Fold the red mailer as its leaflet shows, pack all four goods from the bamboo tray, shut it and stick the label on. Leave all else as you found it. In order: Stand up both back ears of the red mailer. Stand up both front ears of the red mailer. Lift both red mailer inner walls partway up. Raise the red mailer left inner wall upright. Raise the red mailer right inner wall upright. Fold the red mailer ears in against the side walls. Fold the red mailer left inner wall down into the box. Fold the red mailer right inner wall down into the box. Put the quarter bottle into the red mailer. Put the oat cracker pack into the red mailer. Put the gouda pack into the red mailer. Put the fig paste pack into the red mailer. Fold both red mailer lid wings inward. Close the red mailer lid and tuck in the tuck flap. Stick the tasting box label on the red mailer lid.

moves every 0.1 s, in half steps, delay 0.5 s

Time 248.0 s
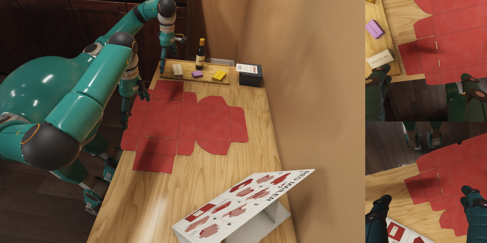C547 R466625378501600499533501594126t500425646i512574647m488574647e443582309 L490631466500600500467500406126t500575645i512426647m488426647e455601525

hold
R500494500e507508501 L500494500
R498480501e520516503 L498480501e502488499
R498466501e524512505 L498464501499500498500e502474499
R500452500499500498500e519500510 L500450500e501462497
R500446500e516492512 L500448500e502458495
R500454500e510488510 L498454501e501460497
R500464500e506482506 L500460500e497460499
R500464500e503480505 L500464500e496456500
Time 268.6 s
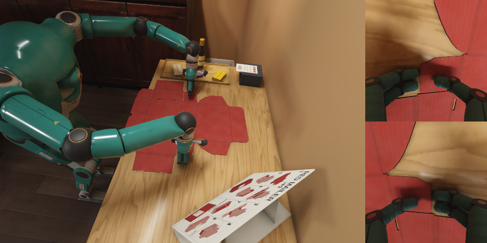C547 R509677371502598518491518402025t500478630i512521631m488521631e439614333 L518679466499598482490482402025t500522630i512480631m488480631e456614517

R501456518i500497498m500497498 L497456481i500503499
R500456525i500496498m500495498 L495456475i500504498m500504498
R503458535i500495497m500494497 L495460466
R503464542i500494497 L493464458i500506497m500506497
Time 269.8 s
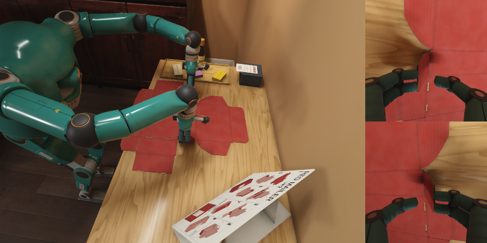C547 R510660385503598518491519402023t500478630i512518628m488518628e443606339 L517662453499598481489481402024t500522630i512481628m488481628e458606511

R504528541521500497500i500505503m500504502 L497526458480500502500m500496501
R502530533520500498500m500502500 L495530466482500501500i500496501
R502536524518500499500i500503501m500501499 L496536477482500501500i500499500
R503536517515500498500i500503500 L498536485485500502500
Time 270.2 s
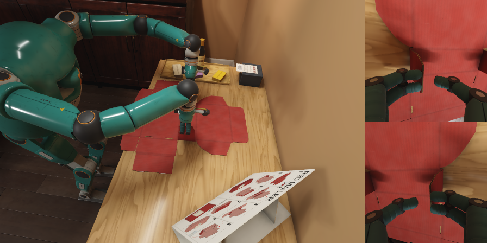C547 R511660395503596527491527404020t500478630i512515629m488515629e444607343 L515663442497596473490473404020t500522630i512484629m488484629e459607506

R500534509511500499500 L501534493489500501500
R499528503506500499500i500501499 L501528497494500501500
R500520500504500500500 L500520500496500500500
R500506500500500500500 L500506500500500500500m500500499
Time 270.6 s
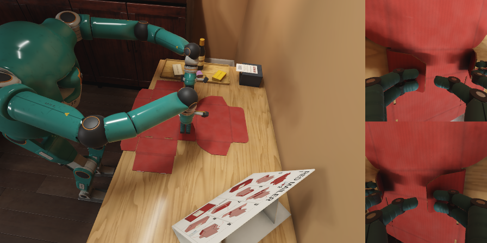C547 R512666404504592540492540409025t500478630i512520632m488520632e444613345 L514669433496592460490460409025t500522630i512479631m488480631e459613505

R500472496489500501500i500501500 L499474503511500499500i500499500
R499434489479500503500 L500436509521500497500m500499500
R497410470470500503500 L503410530530500497500
R493414451467500502500i500499500 L503414551535500497500
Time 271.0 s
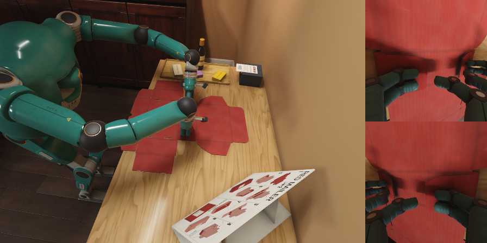C547 R512673406505588547492547412025t500478630i512521631m488520631e443619344 L514675432495588453491453412025t500522630i512480631m488480631e458619505

R489442442476500502500 L502444556530498497500
R481474444488500502500 L496482550527500499500
R478494448 L494504547525500500500
R475494447497500502500 L495506544522500499500
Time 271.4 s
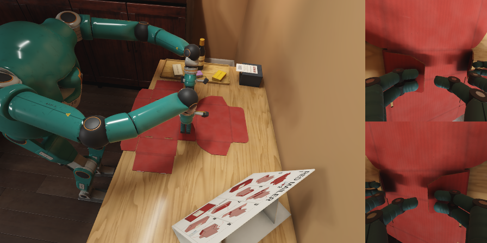C547 R512664404504593537492537408026t500478630i512522631m488520631e444614345 L514666434497593463490463408025t500522630i512479631m488480630e459614505

R465494433496500500500 L496530530515500498500
R450494418496500500500 L498556513
R428504428496500500500 L498576497
R408516453e433492416 L500580491
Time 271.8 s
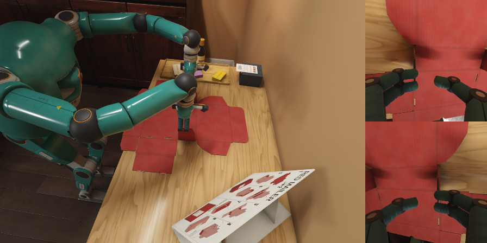C547 R509654392503597523491523403025t500478630i512521631m488520631e444604342 L514657446498599484490484402025t500522630i512479631m488479630e460603505

R395522471 L500568491
R394524481 L498542485
R391528485 L496522452
R391528485 L491508422
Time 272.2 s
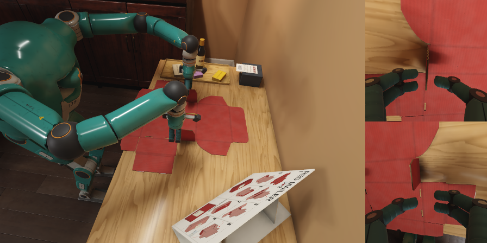C547 R500653376503598520491520402025t500478630i512521631m488520631e436603328 L513665451499600493490493401025t500522630i512479631m488479630e459604507

R390528483 L494500435i500501500
R395528485 L498496476
R433518494 L501490511
R475506500 L503478526
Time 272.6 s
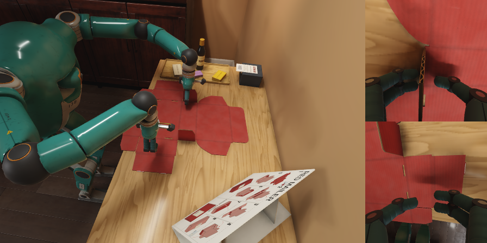C547 R477658370503598519491519402025t500478630i512521631m488520631e422601311 L513677448499600493490493401025t500522630i512479631m488479630e459611504

L503454526
R502500499 L502432515
L498418505
L496418505498500501500
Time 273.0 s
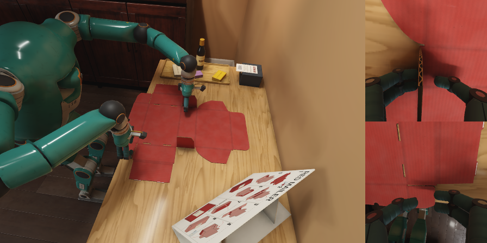C547 R455664367503598519491519402025t500478630i512521631m488520631e406599301 L512677438499600493490493401025t500522630i512480631m488479630e460612495

L474440523488500502500e489470559
L444468547479500503500
L420498554481500503500
L405516543
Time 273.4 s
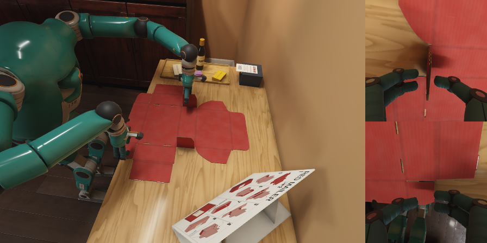C547 R454664367502598519491519402025t500478630i512521631m488520631e404599300 L513666442500600493490493401025t500522630i512480631m488479630e460607500

L402528534498500501500
L402530534
L403528536
L401528536
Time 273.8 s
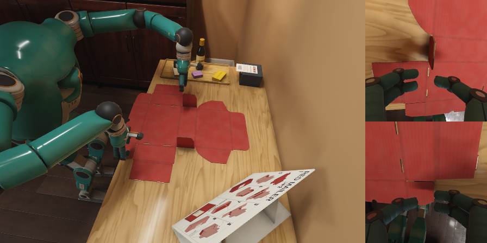C547 R454664367502598519491519402025t500478630i512521631m488520631e404598300 L505655448499599483490483402025t500522630i512480631m488479630e458601512

L400528535
L406526532e459492550
Re500494500 L438518521
L479506507
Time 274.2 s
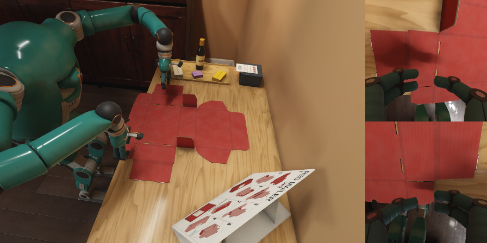C547 R454664367502598519491519402025t500478630i512521631m488520631e404598300 L484660456499598481490481402025t500522630i512480631m488479630e450603531

hold
hold
hold
hold
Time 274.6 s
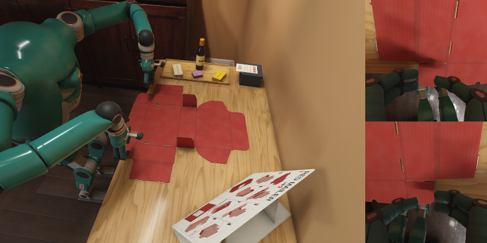C547 R454664367502598519491519402025t500478630i512521631m488520631e404598300 L463666464499598481490481402025t500522630i512480631m488479630e439602545

R497522499 L499522498
R495544498 L500544496
R495552498500502500500 L500552496
R495550498 L501548497
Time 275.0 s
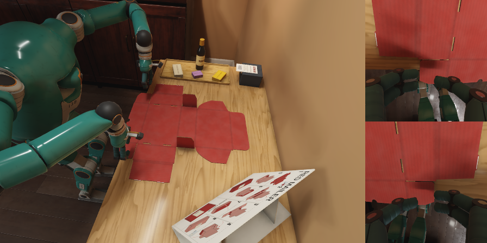C547 R454664367502598519491519402025t500478630i512521631m488520631e404598300 L463666464498598481490481402025t500522630i512480631m488479630e439602545

R497542499 L499542498
R500532500 L500534500
R500518500 L500520500
Li500499501
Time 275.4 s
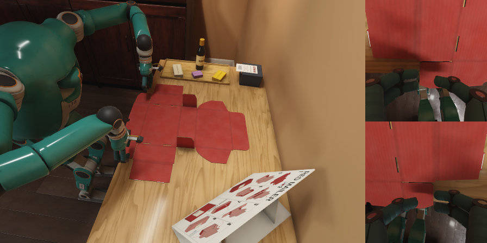C547 R453670367502598519491519402025t500478630i512521631m488520631e404600300 L462672463498598481490481402025t500522630i512480631m488479630e440605545

R500504500 Li500498502m500499502
hold
Li500497503m500498503
R501502502m500501501 L500506496
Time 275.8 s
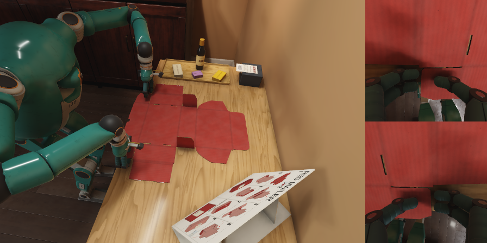C547 R453678367502598519490519402025t500478630i512521630m488520631e405604300 L462679463499598481490481402024t500522630i512481629m488480629e440609544

R501502506 L500504491i500496504m500498504
R502502512 L498506485
R503502517m500501501 L497506481i500497503
R502496512 L497502486m500499503
R502488508i500500501m500501501 L497494490
R500476509 L499482489
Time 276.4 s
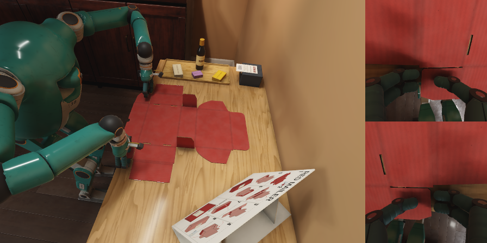C547 R453678367503598519490519402025t500478630i512520630m488520630e405604300 L462679463499598482490482402024t500522630i512480630m488480629e440609544

R502462512 L498468488i500501500m500502500
R501456518i500497499m500497499 L497458481i500503498m500504498
R502456524i500495499 L495456475i500505497m500506497
R502462533i500494498m500494498 L495460466i500507497m500508497
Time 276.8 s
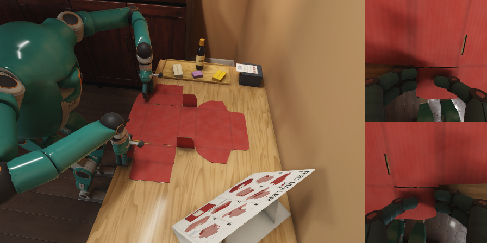C547 R453677369502598518490519402027t500478630i512522631m488522631e406605301 L462678461499598482490482402027t500522630i512477632m488477632e442610542

R504466541i500493498m500493498e531492519 L495464457i500508497m500510496
R505474550i500492497m500492497e535496522 L495472450i500510496m500511496e526490465
R507482553i500491498m500492498 L494482444i500511496m500513496
R506492556507500501500m500493499 L492492440492502502500i500510498m500512497
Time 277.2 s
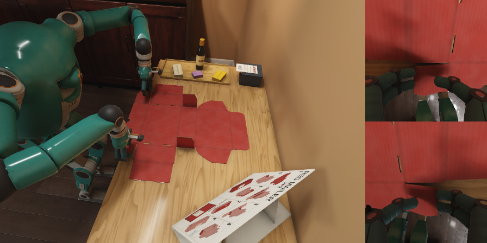C547 R453670371503598518490518402030t500478630i512525632m488525632e407603301 L462672459498598482490482402031t500522630i512473634m488473634e442608541

R507500553510500501500m500496502 L493502442489502501500
R505506550513500499500i500500504m500500504 L494508448488500502500i500500504m500502503
R506510547515500498500i500504505m500504505 L494512453486498503500i500496505m500498505
R506518547517500497500i500506506m500506506 L494520456483500503500i500493506m500495506
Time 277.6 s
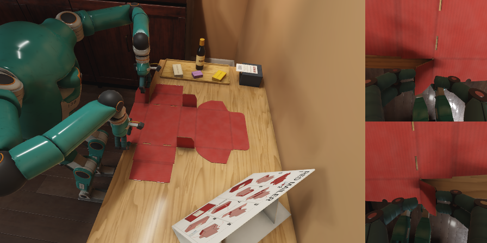C547 R454661378503598518490518402026t500478630i512521629m488521629e412600304 L461663452499598482490482402028t500522630i512477629m488477629e446604537

R506526547520500498500i500507504m500507504 L495522455480500502500i500494503m500494504
R503528539520500498500i500505502m500505502 L497526461480500502500i500495501m500494503
R503530530520500498500m500504501 L496532468480500502500m500495502
R503534521517500497500i500503500m500502500 L499536478482500501500m500496501
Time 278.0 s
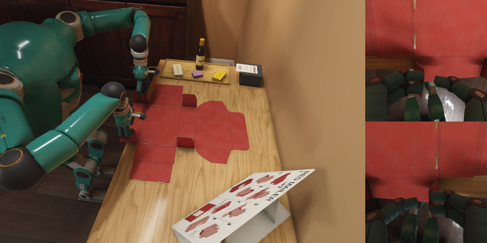C547 R455660389503597525490525404017t500478630i512512627m488512627e418602308 L460662440498597475490475404017t500522630i512488627m488488626e451605529

R502536515515500498500m500500499 L499536487487500501500m500496501
R500534509511500499500i500501499 L501534493489500501500m500497500
R499530503506500499500m500500499e494510497 L500528496493500499500
R500518500m500500499 L500518500
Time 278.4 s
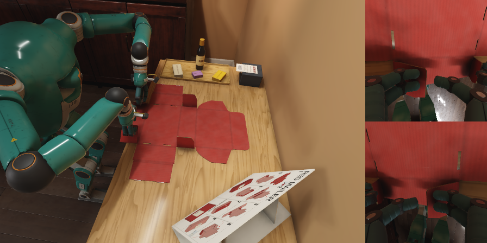C547 R456666399504593537491538408025t500478630i512520632m488520632e420608310 L459667431496593463490462408023t500522630i512481631m488482631e451612527

R502502499 L500506500500500500500m500498500
R502470495489500501500i500501500 L499474503510500501500
R500432488477500504500 L500436512522500499500e522440478
R497410470470500503500 L501410531530500497500
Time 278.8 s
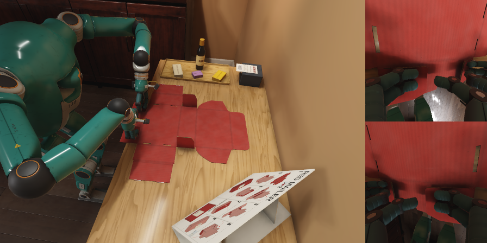C547 R456673402505589546491546412026t500478630i512521631m488521631e418614309 L459674428495589454491454412025t500522630i512480631m488479632e450619529

R495414446467500502500i500499500 L507414553532500496500m500501500
R512440422474500503500 L526440572526500497500m500502500
R528472411486500503500 L546470582515500498500
R537492406492500502500 L556492585509500500500
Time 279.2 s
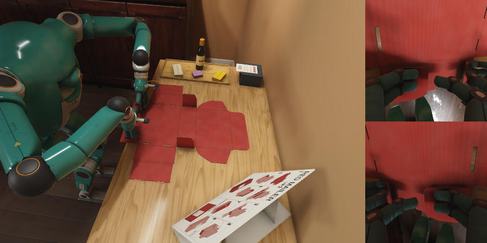C547 R456667400504592539491539408026t500478630i512521631m488520630e421609311 L459668429496592461490461409026t500522630i512480631m488478631e452614527

R539504405494500501500 L558504584
R539518405 L558516584503500501500
R538528408e470494483 L558526580
R539532410e477496488 L558532580
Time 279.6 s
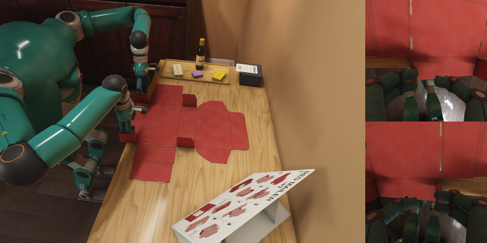C547 R458654387503597523490523403025t500478630i512521631m488520630e420600310 L463656442498597478490478403026t500522630i512480631m488479631e452603527

R541532409e480506488 L559534582
R537534411e489514492 L555534579
R538530415e493512495 L553530576
R524520448 L532518546
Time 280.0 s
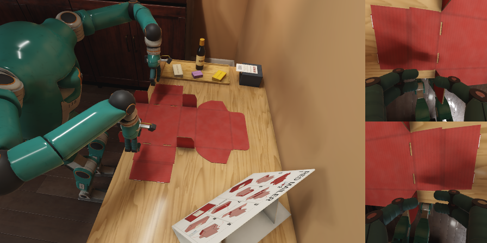C547 R466656367502598520490520402025t500478630i512520631m488520630e412599304 L475657460498598480490480403025t500522630i512480631m488479631e445602538

R508506482 L514504517
hold
hold
hold
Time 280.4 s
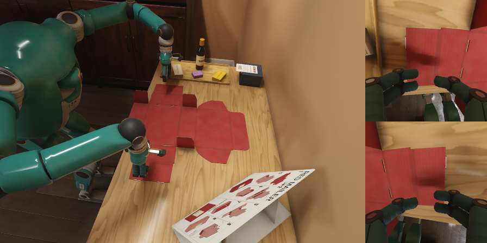C547 R474663347502598520490520402025t500478630i512520631m488520630e407599302 L487665477498598480490480403025t500522630i512480631m488479631e440603545

hold
L499500498
hold
hold
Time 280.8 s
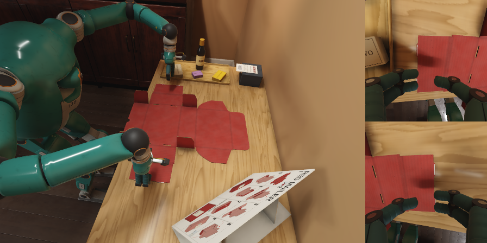C547 R476664343503598519490520402025t500478630i512520631m488520630e407600301 L490666481498598481489480402025t500522630i512480631m488479631e439604546

hold
R502522499 L500522500
R503542496 L501542502
R503554496 L501554502500502500500
R503550498 L501550502
R500544500 L499544503e503512496
R500532500 L501532502
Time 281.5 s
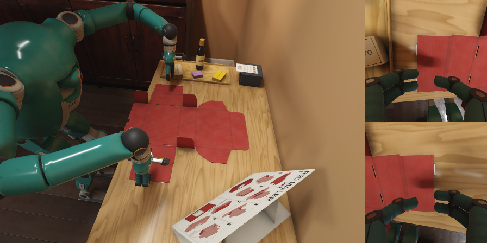C547 R476665343503598519490519402025t500478630i512520631m488520630e407600301 L490666481498598481489481402025t500522630i512480631m488479631e439604546

R500520500 L500518500
R500508500
L499510498
Rm500501502
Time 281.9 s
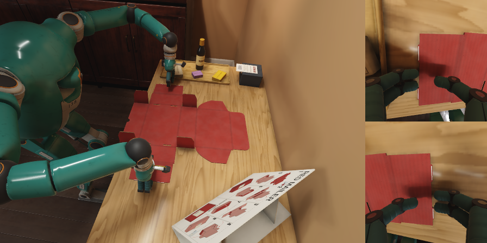C547 R477675342503598519490519402025t500478630i512520631m488520630e408605302 L490677481498598481489481403025t500522630i512480631m488479631e439608545

Ri500502502 Li500498502m500498502
R500504504 L497506495
R502500508m500502502 L498502492
R502500515501498502500i500502502m500502502 L497502486i500498502m500498503
R501500518 L497502481
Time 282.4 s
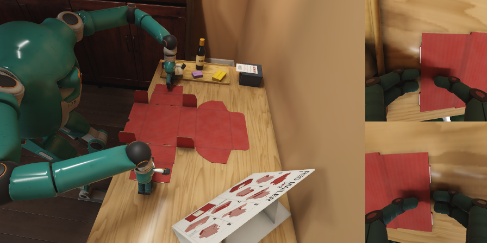C547 R477678342503598519490519402024t500478630i512519629m488520629e408606302 L491679482498598481488481402024t500522630i512481629m488481629e439609545

R501496513 L497498486
R501490506 L499492489
R500476509i500499500m500499500 L499478489i500501500
R501462511i500498499m500498499 L497464486i500502499m500502499
R502456520i500496499m500496499 L497456481i500504499m500504499
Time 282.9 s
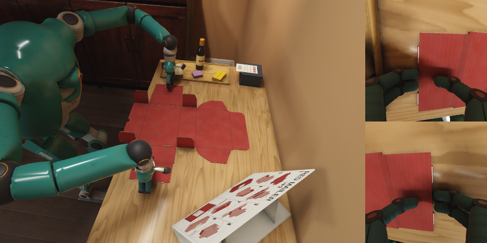C547 R477678344502598519490519402025t500478630i512521631m488521631e409606302 L490679480498598481489481402025t500522630i512479630m488479630e440609544

R503456526i500495498m500495498 L495456475i500506498m500505498
R503458535i500493498m500493498 L495458466m500507497
R504464541i500492497m500492497 L495464457i500508497
R505474550i500492497m500492497 L492474449i500509497m500509497
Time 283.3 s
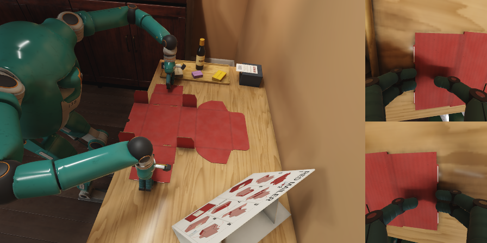C547 R477675345502598519490519402029t500478630i512524632m488524632e409606303 L490677479498598481489481402029t500522630i512476633m488476633e440609544

R506484556i500492497m500491497 L491484443i500509497m500509497
R505496559507500501500i500492499e525500516 L492496440495502503500i500508498m500508498
R507504558509500500500 L490506441490502503500i500505500m500505500
R506510552512498500500i500499503m500499503 L491512448488500502500m500501503
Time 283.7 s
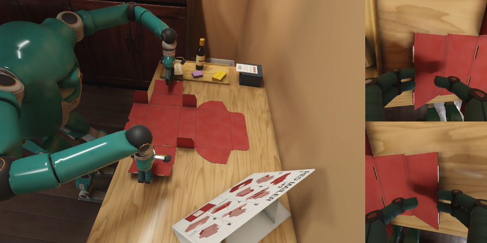C547 R478665349502598518490518402030t500478630i512525632m488525632e411602304 L490667475499598482489482402030t500522630i512475632m488475632e442604542

R506514552515498498500i500503504m500503504 L491516450486500503500i500497504m500497504
R506520547518500499500i500506505m500506505 L493520454484500504500i500494506m500495506
R504520541516500500500i500508506m500507506 L496520459483500503500i500493506m500494504
R503482526500500500500i500507504m500505502 L500508491491500500500i500495504m500495502e497502504
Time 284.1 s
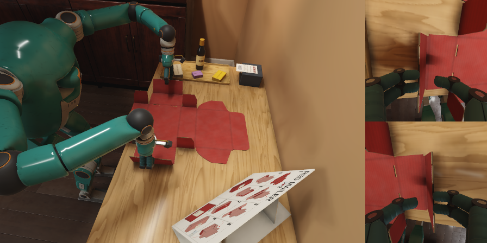C547 R478660358503598520490520402021t500478630i512516627m488517627e414601306 L489662466499598481488480403021t500522630i512484627m488483627e445604538

R501450518483500498500i500505502m500504501 L502498529502500499500i500496502
R500454546476502490500 L505500550506500499500m500498500
R499478581474504482500i500501499m500501499 L506512556505500497500i500498500
R502492598475504480500i500499498m500500499 L508524555501498490500i500499499m500500499
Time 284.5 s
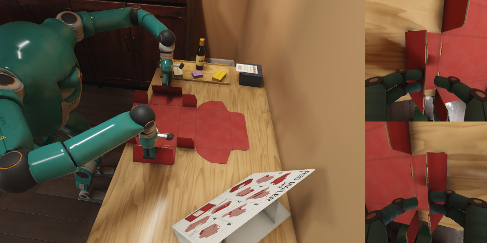C547 R480663370503595530491531405021t500478630i512516630m488517630e418605308 L487664454496595470489469405021t500522630i512483630m488483630e448609534

R502498599477504479500m500499499 L508528551498494485500i500500499
R502518595483504482500 L502518533499496489500i500501499
R502538586489502488500i500499500e550514570 Li500501499
R505558575 Li500501499
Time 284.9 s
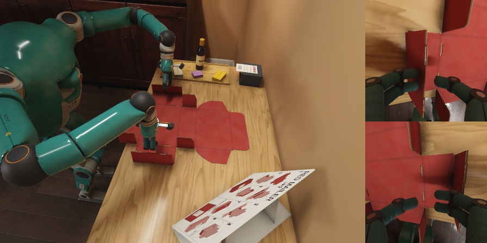C547 R480656375506597522491522403026t500478630i512522632m488521632e422601312 L488665459497595470489470405026t500522630i512479633m488479631e446607537

R507562562
R503544539
hold
hold
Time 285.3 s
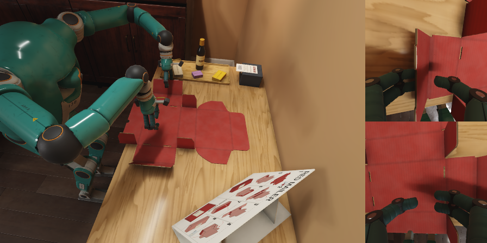C547 R481657398522597504490506401026t500478630i512521631m488521631e438602330 L489669469505595470489471405026t500522630i512478632m488480630e439607545

hold
L500502500
hold
L500502500
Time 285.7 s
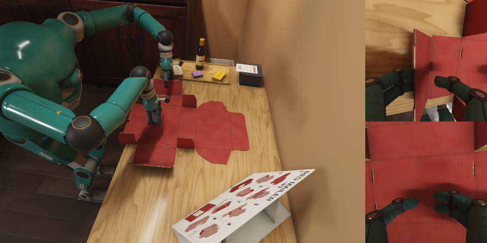C547 R482667409523597502490505401025t500478630i512520631m488521631e442607338 L489669469505595470489471405025t500522630i512479631m488480630e440607545

L501502502
L501502502
hold
hold
R500518500 Lt500495500i500505500m500505500
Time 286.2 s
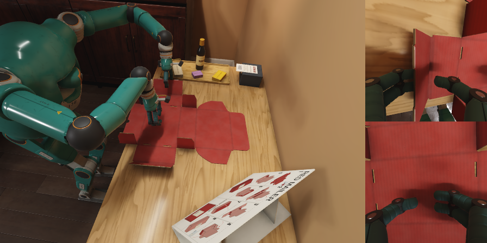C547 R482667409523597503490505401025t500478630i512520631m488521631e442607338 L489669469505595470489471405025t500522630i512479631m488480630e440607545

R500536500
R498542501 Li500505500m500505500
R500534500 Lt500497500i500505500m500505500
R500528500 Lt500497500i500505500m500505500
R500520500 Lt500497500i500505500m500505500
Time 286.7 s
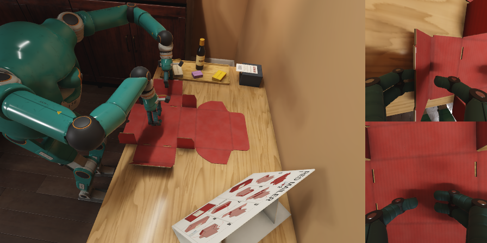C547 R482667409523597503490505401025t500478630i512520631m488521631e442607338 L489670469505595470489471405025t500522630i512479631m488480630e440608545

R500516500 Lt500496500i500506500m500505500
R500514500 Lt500496500i500506500m500505500
Rm500501502 Lt500496500i500506500m500505500
Rm500501503 Lt500496499i500501499m500505500
